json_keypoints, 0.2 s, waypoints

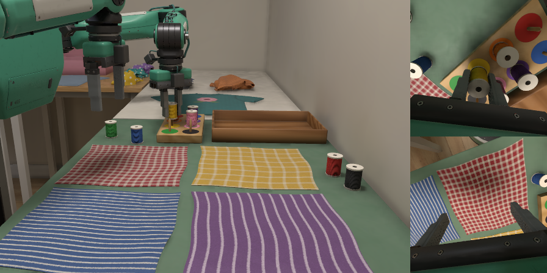R 452 -215 156, 0 0 -100, 0 100 0, 110. L 518 59 66, 0 0 -100, 70 72 0, 30. Base. Camera 788 -974 321, -16 94 -29, 99 17 1
{"right": {"points": [452.7, -215.5, 275.6, 452.4, -280.4, 155.6, 452.4, -150.4, 155.7]}, "left": {"points": [518.0, 58.8, 186.5, 536.0, 76.7, 66.5, 500.9, 40.8, 66.4]}, "base": [0.0, 0.0, 0.000]}

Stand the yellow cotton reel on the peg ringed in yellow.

{"right": {"points": [452.6, -215.2, 275.6, 452.4, -280.2, 155.6, 452.4, -150.2, 155.7]}, "left": {"points": [517.7, 59.2, 180.6, 533.6, 74.9, 60.7, 502.7, 43.2, 60.6]}}
